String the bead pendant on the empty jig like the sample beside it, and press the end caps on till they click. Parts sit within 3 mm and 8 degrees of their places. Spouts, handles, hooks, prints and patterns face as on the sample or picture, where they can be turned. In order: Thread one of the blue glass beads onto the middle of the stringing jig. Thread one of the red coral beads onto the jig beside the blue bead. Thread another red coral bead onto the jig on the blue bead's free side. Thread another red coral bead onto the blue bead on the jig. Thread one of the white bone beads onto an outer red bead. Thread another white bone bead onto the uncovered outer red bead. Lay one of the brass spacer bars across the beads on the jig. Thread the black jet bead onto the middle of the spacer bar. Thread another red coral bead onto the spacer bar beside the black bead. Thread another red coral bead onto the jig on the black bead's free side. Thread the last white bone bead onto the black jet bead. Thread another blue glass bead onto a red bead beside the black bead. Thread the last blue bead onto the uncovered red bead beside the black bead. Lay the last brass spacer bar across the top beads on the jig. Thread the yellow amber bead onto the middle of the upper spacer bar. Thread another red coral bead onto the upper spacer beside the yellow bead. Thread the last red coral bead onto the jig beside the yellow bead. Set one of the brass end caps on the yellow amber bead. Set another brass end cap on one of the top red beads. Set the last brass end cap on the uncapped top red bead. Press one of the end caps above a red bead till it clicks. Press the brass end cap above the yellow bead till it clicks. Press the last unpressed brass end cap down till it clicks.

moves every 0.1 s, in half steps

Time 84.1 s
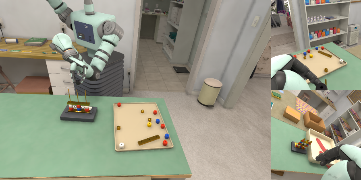C532 R372518480500600500444500417081t513490603i518589604m503590605e339493555 L443593404500577436400500500007t513474605i513447606m506462554e442618473

L500496496
L499496486
L500500480
L500502478498498502500
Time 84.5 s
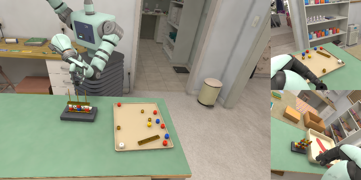C532 R372518480500600500444500417081t513490603i518589604m503590605e339493555 L442593401500577436400500500007t513474605i513447606m506462554e443616471

L502502484e499496494
L501504490500500500500e496498500
L500506496e500502502
L500506502e501504506
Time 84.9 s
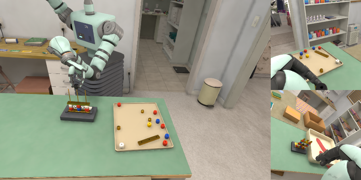C532 R372518480500600500444500417081t513490603i518589604m503590605e339493555 L443595398500577436400500499007t513474605i513447606m506462554e443616470

L500510502e501506508
L500514502e501508510
L500524502e503514514
L500534502e504518521
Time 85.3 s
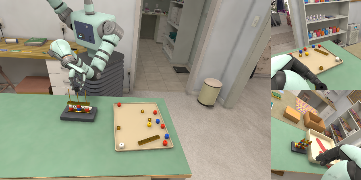C532 R372518480500600500444500417081t513490603i518589604m503590605e339493555 L442599398500576436400500499007t513474605i513447606m506462554e443618473

L500548504e509524527
L500558504e517526526
L502550502e518522520
L502536502t500494498i501507498
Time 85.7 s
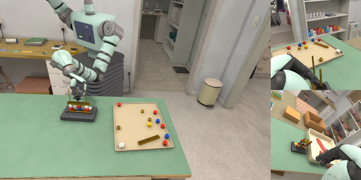C532 R372518480500600500444500417081t513490603i518589604m503590605e339493555 L442611398500576435400500499007t513474605i513447606m506462554e446623478

L500520502t500498500i500502500
Lt500501500i500499500
L500498504t500501500i500499500
Lt500502500i500498500
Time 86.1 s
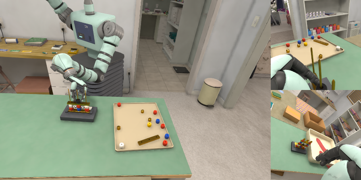C532 R372518480500600500444500417081t513490603i518589604m503590605e339493555 L442614398500576436400500499009t512475605i513445606m506462554e447624479

Lt500502500i500498500
Lt500504500i500496500m500500501
Lm500502503
Lm500500505
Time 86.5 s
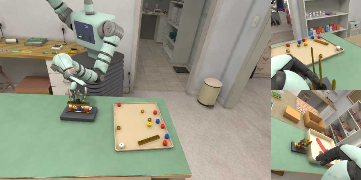C532 R372518480500600500444500417081t513490603i518589604m503590605e339493555 L442614398500577436400500499014t512479605i513442606m506463555e447624479

L502494504t501501500m500500505
L501486514m499500505
L501476526t500501500m500500502
L506468535500502500500t500502500i500498500m500500502
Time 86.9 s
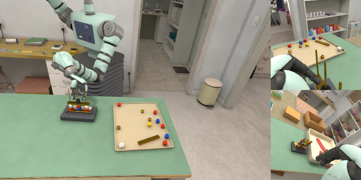C532 R372518480500600500444500417081t513490603i518589604m503590605e339493555 L443612401500576436400500499015t513480605i513441606m505463560e446625481

L518468538500506500500m500500502
L551476535500510500500t500502500
L585486531500514500500e567526513
L606496525500520500500e591530513
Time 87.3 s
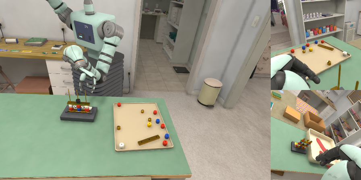C532 R372518480500600500444500417081t513490603i518589604m503590605e339493555 L453607408495576436400500507018t512482605i513439606m505463562e453629484

L611502519500524500500e600526520
L611504517500526498500e608520527
L611504515500530498500e617512534
L609508513500534500500e628504545
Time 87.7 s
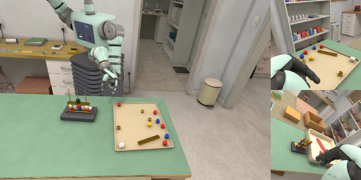C532 R372518480500600500444500417081t513490603i518589604m503590605e339493555 L477609412482577438404500528018t512482605i513439606m505463562e477633490

L609510511500536500500e635492556
L609512511500536500500e634480566
L609512511500536500500
L610514509498536500500
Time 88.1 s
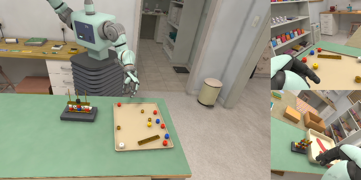C532 R373518480500600500444500417081t513490603i518589604m503590605e339493555 L501612414466577446416500554018t512482605i513439606m505463562e506629504

L608516507498534500500
L606518505500530500500
L606522503500526500500
L604528501498522500500e529476511
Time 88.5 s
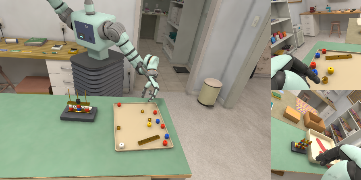C532 R372518480500600500444500417081t513490603i518589604m503590605e338493555 L525617415453577456431499572018t512482605i513439606m505463562e521621515

L597532500498518500500e518482498
L571530497498512500500e511488489
L541526496500508498500
L516514498
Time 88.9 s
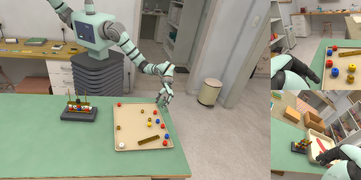C532 R373518480500600500444500417081t513490603i518589604m503590605e338493555 L541624414449576461439500579018t512482605i513439606m505463562e524617514

hold
hold
hold
L492502497
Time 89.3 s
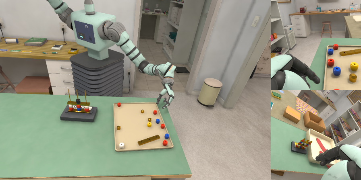C532 R372518480500600500444500417081t513490603i518589604m503590605e338493555 L542624414449577461439500579018t512482605i513439606m505463562e524617513

L485510492
L477516486
L476520483
L479522488
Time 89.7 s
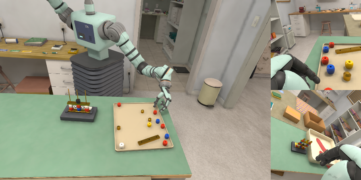C532 R372518480500600500444500417081t513490603i518589604m503590605e338493555 L537628410449577461439500579018t512482605i513439606m505463562e521620511

L485522492t500496500i500505500
L494514497t500494500i500508500
L498506502t500494500
Lt500495500i500508500
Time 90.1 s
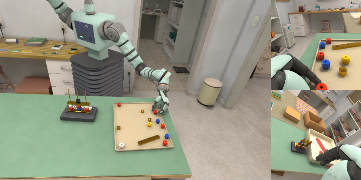C532 R372518480500600500444500417081t513490603i518589604m503590605e338493555 L536632409449577461439500579011t513477605i513445606m505463562e519621511

Lt500495500i501508500
Lt500498499i500504499
Lt500494498i501507497m500500499
Lt501491497i501509496m500500497
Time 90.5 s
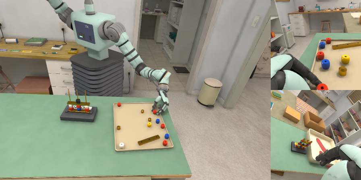C532 R372518480500600500444500417081t513490603i518589604m503590605e338493555 L535632409449577461439500579009t512477605i513448606m505463562e519621511

L500494502i501508497
L500490502t501490498i501508498m500500497
L500476504t501491498i501509498m500500497
L496460504
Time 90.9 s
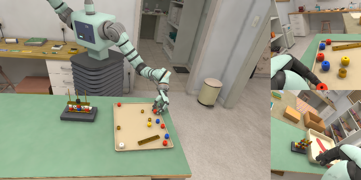C532 R372518480500600500444500417081t513490603i518589604m503590605e338493555 L536630409449577461439500579007t512475604i513448606m505463559e520621511

L479448504500494500500e504496496
L457442504500488500500m500500497e496504496
L429444505500482500500e486512495
L409450505500478500500e475518489
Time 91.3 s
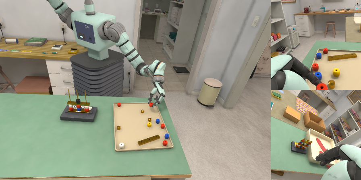C532 R372518480500600500444500417081t513490603i518589604m503590605e338494555 L526619409453577457432500574007t512475604i513448606m505463555e519621510

L401456504500474502500m500499498e464522476
L399460504500470502500e454524463
L399464504500468500500e441526450
L403466504500466500500e426526436
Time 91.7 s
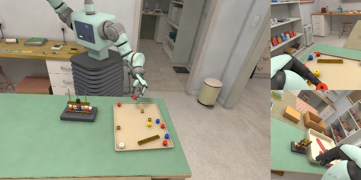C532 R372518480500600500444500417081t513490603i518589604m503590605e338493555 L505611409464577447418501557008t512475604i513448606m506462554e509626502

L407470505500464502500
L409472503500464502500
L411472501500464500500
L411474501502464500500
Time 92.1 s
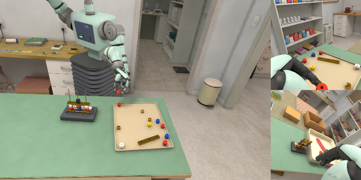C532 R372518479500600500444500417081t513490603i518589604m503590605e339493555 L486605409480576438405500532008t512475604i513448606m506462554e486631488

L410474499502464500500
L408474499500464500500
L402474498500464500500
L398474498500464500500e363462486
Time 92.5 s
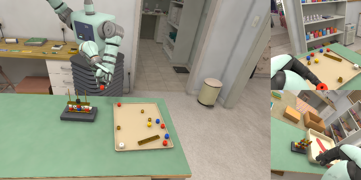C532 R372518480500600500444500417081t513490603i518589604m503590605e339493555 L466600409497576436400500504008t512475604i513448606m506462554e457627479

L396474497500468500500e368452494
L394474495500470500500e388446497
L396474491500474500500e408442491
L403478488500478500500e429442487
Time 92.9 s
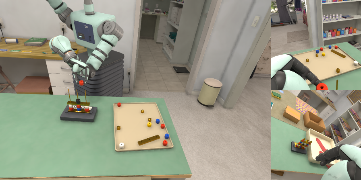C532 R372518480500600500444500417081t513490603i518589604m503590605e339493555 L443595407513577437402500481008t512475604i513448606m506462554e432616478

L427484484500486500500e453452485
L457490486500492500500e473466489
L481496494500496502500
L496496500
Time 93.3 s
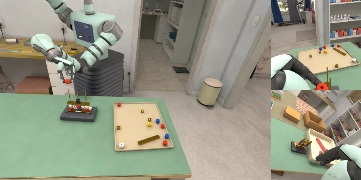C532 R372518480500600500444500417081t513490603i518589604m503590605e339493555 L431593404518577438404500472008t512475604i513448606m506462554e424608476

hold
hold
hold
hold
L502498502
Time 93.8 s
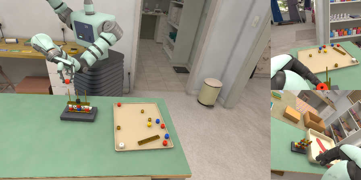C532 R372518480500600500444500417081t513490603i518589604m503590605e339493555 L431593404517577438404500473008t512475604i513448606m506462554e424608476

L504498500
hold
hold
hold
L502496496
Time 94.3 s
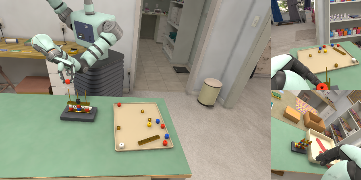C532 R372518480500600500444500417081t513490603i518589604m503590605e339493555 L432593404517577438404500473008t512475604i513448606m506462554e424608476

L505498488
L508500483
L510500481
L508502485
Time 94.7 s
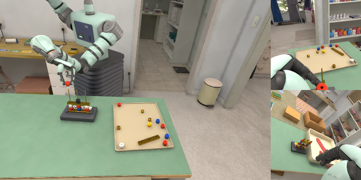C532 R372518480500600500444500417081t513490603i518589604m503590605e339493555 L433594400518577438404500472008t512475604i513448606m506462554e426607473

L505504490
L502506496e498500502
L502508500e495502508
L500510502
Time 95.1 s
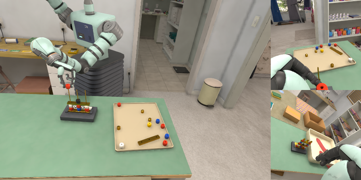C532 R372518480500600500444500417081t513490603i518589604m503590605e339493555 L434596398517577438404500473008t512475604i513448606m506462554e426607473

L500514504
L502524504
L502536502
L500550502
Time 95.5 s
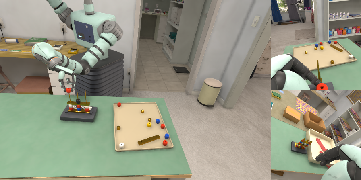C532 R372518480500600500444500417081t513490603i518589604m503590605e339493555 L434602398517577438404500473008t512475604i513448606m506462554e427610476

L500558502e521526510
L502550502e519522508
L502536502t501494499i501507498e509512509
L500518502t500498499i500502499e501504506
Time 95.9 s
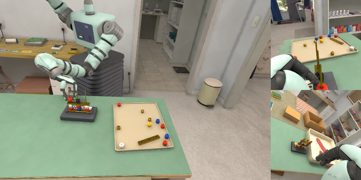C532 R372518480500600500444500417081t513490603i518589604m503590605e339493555 L434613398518577438404500473008t512476605i513448606m506462554e431615478

L500506502t500501500i500499500
Lt500501500i500499500
L502496502t500502500i500498500
Lt500502500i499498500
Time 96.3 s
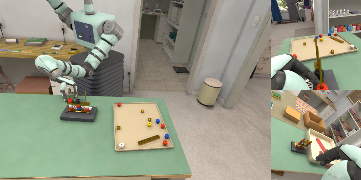C532 R372518480500600500444500417081t513490603i518589604m503590605e339493555 L434614398517577438404500473011t512477605i513447606m506462554e431615479

Lt500505500i499494500m500500501
Lt501503500i500495500m500500502
Lt500501500i500497499m500502504
Lt500499500m500501503
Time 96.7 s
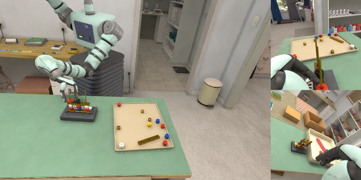C532 R372518480500600500444500417081t513490603i518589604m503590605e339493555 L434614398517577438404500473016t513481605i512442606m506463556e431615479

Lm500502504
L500494504t500499500m500501503
L497486514m500501503
L496478524t500502500i500498500
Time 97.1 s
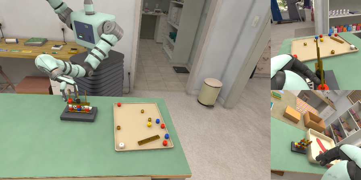C532 R372518480500600500444500417081t513490603i518589604m503590605e339493555 L433613399517577438404500473014t513480605i512442605m506465560e430615479

L497472534m500500502e493504511
L504468537e499508510
L535476528500502500500m500499501e526520503
L571486517500506500500m500499501
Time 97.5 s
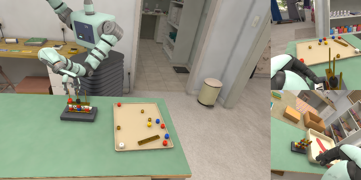C532 R372518480500600500444500417081t513490603i518589604m503590605e339493555 L436608406517577438404499474017t512482605i512440605m506464561e431618481

L592494501500508500500e555530498
L604500489500508500500e555526496
L606504483500508498500
L603506480500510498500
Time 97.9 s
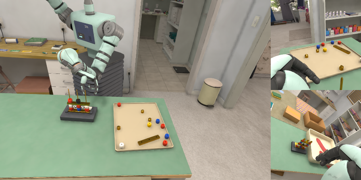C532 R372518480500600500444500417081t513490603i518589604m503590605e339493555 L458608404512577437402500480018t512482605i512440605m506464562e445624480

L603506476498512500500
L603508474498512500500e594514488
L601508474500512498500e598508490
L599510472500514500500e595502496
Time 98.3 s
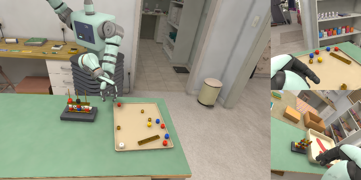C532 R372518480500600500444500417081t513490603i518589604m503590605e339493555 L480611398507577436401500489018t512482605i512440605m506464562e465627478

L600510470500516500500e597498500
L600510470500516500500e598492502
L598512468498514500500e596486506
L598512466498514500500e594480508
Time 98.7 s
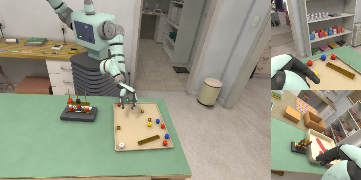C532 R372518480500600500444500417081t513490603i518589604m503590605e339493555 L502614390499577436400500501018t512482605i512440605m506464562e486625478

L598514466500514500500e588472507
L596514464500512500500e582466504
L594516461498510500500e572462499
L593518459498510500500e563458494
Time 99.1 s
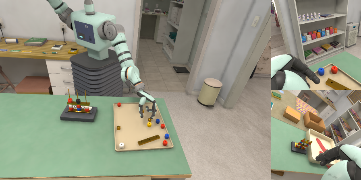C532 R372518480500600500444500417081t513490603i518589604m503590605e338493555 L523618381493577436401500511018t512482605i512440605m506464562e504618479

L589518455498508500500e550452485
L579522452500506500500e536450478
L558518460500506500500
L533512471
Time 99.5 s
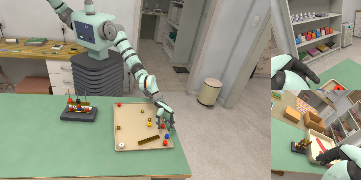C532 R373518480500600500444500417081t513490603i518589604m503590605e338494555 L540623370489577437401500517018t512482605i512440605m506464562e513608474

L514506485
L502500498498500500500
hold
hold
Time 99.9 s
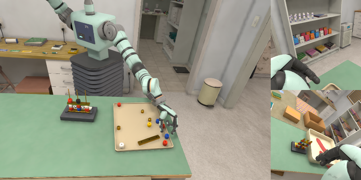C532 R372518480500600500444500417081t513490603i518589604m503590605e338493555 L542624368489576436401500517018t512482605i512440605m506464562e513606473

hold
hold
L498496502
L496496504
hold
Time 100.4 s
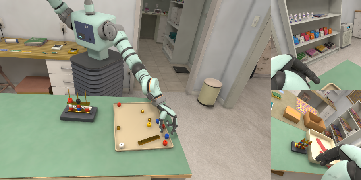C532 R372518480500600500444500417081t513490603i518589604m503590605e338493555 L542624368489576436401500517018t512482605i512440605m506464562e513606473

hold
hold
L499500494
L497506486
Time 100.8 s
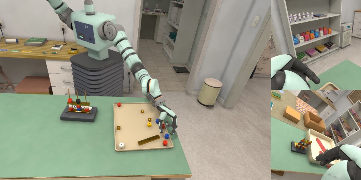C532 R372518480500600500444500417081t513490603i518589604m503590605e338493555 L542625367489576436401500517018t512482605i512440605m506464562e512606472

L494514477
L493520473
L494524477
L495522485t500497500i500503500
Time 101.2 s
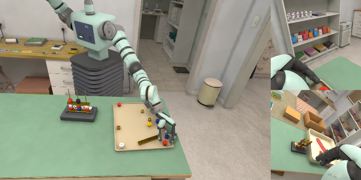C532 R372518479500600500444500417081t513490603i518589604m503590605e338493555 L540630361489577437401500517018t512482605i512440605m506464562e509603467

L498512496t500494500i500505500
L500502502
Lt500495500i500505500
Lt500496500i500505500
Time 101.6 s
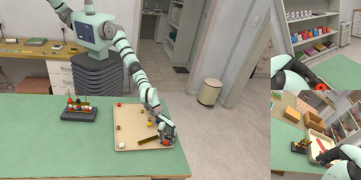C532 R372518480500600500444500417081t513490603i518589604m503590605e338493555 L540632361489576436401500517009t513476605i513445605m506464562e508603466

Lt500495500i500505500
Lt500498499i500502499
Lt501495498i501505498m500500499
L500494504t500493498i501507498m500500497
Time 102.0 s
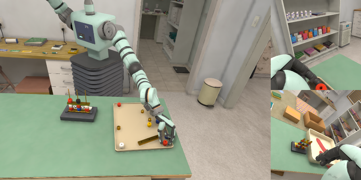C532 R372518480500600500444500417081t513490603i518589604m503590605e338493555 L540632361489576436401500517008t513475604i513446605m506464562e508603466

L500490504
L500476504m500500497
L497460506t501493498i501507498m500500497
L485448512500502500500
